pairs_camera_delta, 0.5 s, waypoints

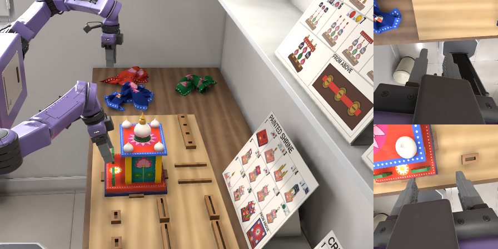R -247 86 1474, 23 82 52, 17 49 -85, 68. L -295 -244 1832, -6 87 49, -10 49 -87, 29. Base. Camera 1012, 6 -87 -50

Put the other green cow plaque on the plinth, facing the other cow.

R: position x=-8 y=-36 z=-123 rotation rx=-2.7 ry=-10.0 rz=+11.0 | L: position x=+0 y=+0 z=+0 | base forward=+0 left=+0 turn_left=+0.0
